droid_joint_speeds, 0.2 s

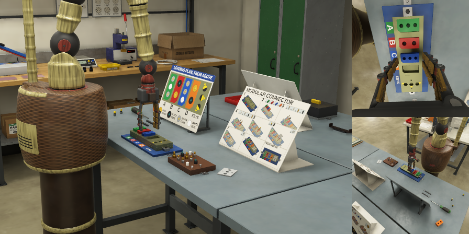R joints 36 12 48 112 1 8 68, 327 -214 86, 0 0 -100, 96 -27 0, 67. Torso joints 413. Base. Camera -1179 -1857 725, 69 67 -26, 70 -72 0

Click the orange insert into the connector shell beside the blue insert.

[-0.41, -0.23, -0.11, 0.17, 0.05, 0.15, 0.48, 0.42, 0.000, 0.000, 0.000, 0.00]
